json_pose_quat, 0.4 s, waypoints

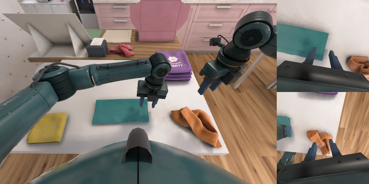R 399 -247 970, 9 0 -100, 34 -94 3, 41. L 418 -41 850, 0 12 -99, -3 -99 -12, 43. Base. Head 0 49. Camera 108 0 1287, 66 0 -75, 0 -100 0
{"right": {"position": [0.399, -0.247, 0.970], "rotation": [0.008, 0.984, 0.173, 0.046], "gripper": 0.041}, "left": {"position": [0.418, -0.041, 0.850], "rotation": [0.058, -0.998, 0.014, 0.003], "gripper": 0.043}, "base": [0.000, 0.000, 0.000], "head": [-0.002, 0.852]}

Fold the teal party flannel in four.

{"right": {"position": [0.398, -0.247, 0.971], "rotation": [0.009, 0.984, 0.174, 0.046]}, "left": {"position": [0.417, -0.039, 0.817], "rotation": [0.057, -0.998, -0.009, 0.004]}}
